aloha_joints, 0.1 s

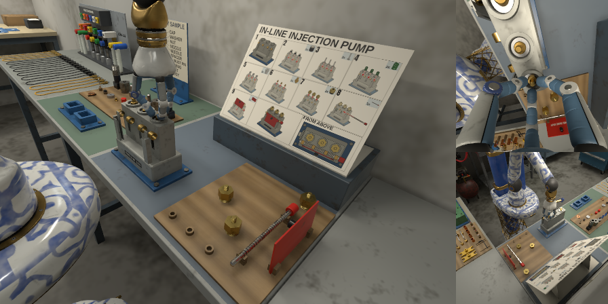R joints -26 7 -21 122 3 52 52, 410 40 981, 1 0 -100, 67 -75 0, 17, tips 0 -17 146, 15 8 147, -14 8 147. Torso joints 513. Base. Camera 110 -453 1237, 63 56 -54, 69 -72 7
[-0.452, 0.117, -0.358, 2.124, 0.051, 0.901, 0.906, 0.12, 0.000, -0.017, 0.146, 0.015, 0.008, 0.147, -0.014, 0.008, 0.147, 0.513, 0.000, 0.000, 0.000]

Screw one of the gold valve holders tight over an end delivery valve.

[-0.440, 0.092, -0.362, 2.100, 0.040, 0.948, 0.862, 0.12, 0.000, -0.017, 0.147, 0.014, 0.008, 0.147, -0.014, 0.008, 0.147, 0.513, 0.000, 0.000, 0.000]
